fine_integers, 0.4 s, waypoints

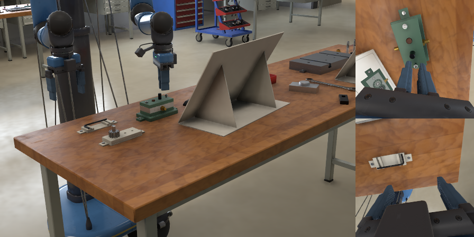R 400 -337 131, 0 0 -100, 0 -100 0, 94. L 496 -5 101, 0 0 -100, -90 43 0, 16. Base. Camera 1734 -1095 571, -69 64 -34, 69 73 -3
39995,-33680,13115,31406,44,63,9400,49615,-532,10051,-16750,26562,-48,1637,0,0,0

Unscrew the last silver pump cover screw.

40009,-33681,13111,31407,44,61,9400,49609,-1844,10091,-5907,30855,-45,1637,-3,-9,-1
